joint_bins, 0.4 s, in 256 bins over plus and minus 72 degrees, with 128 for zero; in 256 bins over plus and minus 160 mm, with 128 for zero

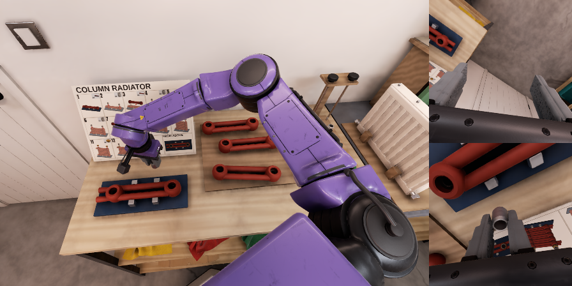R joints 104 15 57 83 79 77 -95, 550 -68 106, 10 -10 -99, 69 73 0, 24. L joints 169 1 -19 86 33 -100 12, 469 372 460, 0 0 -100, 0 100 0, 94. Torso joints 835. Base. Head -33 52. Camera 114 -41 695, 52 -34 -78, -54 -84 0

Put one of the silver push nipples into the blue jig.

122 100 133 100 132 135 109 35 128 128 128 128 128 128 128 255 128 128 128 128 128 128
